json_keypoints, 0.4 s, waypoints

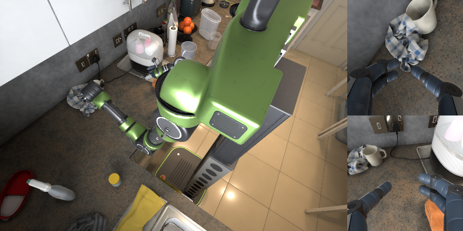R 498 -138 1131, 82 0 -57, 0 -100 0, 45, tips 0 -32 145, 12 31 146, -12 31 146. L 644 168 1069, 71 -1 -71, -58 -58 -57, 21, tips 0 20 145, 12 -18 147, -12 -19 147. Base. Camera -16 473 1903, 23 -49 -84, -84 -54 9
{"right": {"points": [399.8, -137.6, 1200.1, 498.2, -105.0, 1131.4, 498.1, -170.4, 1131.4], "thumb": [0.0, -31.7, 145.4], "index": [11.5, 30.8, 146.4], "middle": [-11.5, 30.7, 146.3]}, "left": {"points": [559.3, 168.6, 1153.7, 632.1, 156.0, 1056.8, 656.1, 179.8, 1080.6], "thumb": [0.0, 19.9, 145.4], "index": [11.5, -18.4, 146.7], "middle": [-11.5, -18.7, 146.9]}, "base": [0.0, 0.0, 0.000]}

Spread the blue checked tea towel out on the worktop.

{"right": {"points": [399.7, -137.6, 1200.0, 498.2, -104.8, 1131.4, 498.1, -170.4, 1131.3], "thumb": [0.0, -31.6, 145.4], "index": [11.5, 30.7, 146.4], "middle": [-11.5, 30.5, 146.3]}, "left": {"points": [635.3, 178.2, 1112.4, 694.6, 175.7, 1006.0, 727.0, 180.1, 1032.2], "thumb": [0.0, 20.2, 145.5], "index": [11.5, -19.1, 146.9], "middle": [-11.5, -19.1, 147.1]}, "base": [0.0, -0.1, 0.000]}
